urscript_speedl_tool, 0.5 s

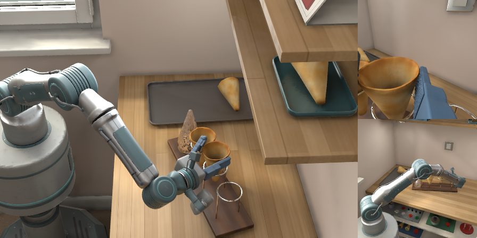R 135 1108 1073, 75 17 64, 60 23 -77, 81. Base. Camera 1291, 0 66 75, 100 0 0

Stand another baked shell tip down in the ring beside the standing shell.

speedl(in_tool([-0.034, 0.009, 0.005, 0.00, 0.00, 0.00]), a=5)
rq_move(28)
set_base([0.000, 0.000, 0.000])
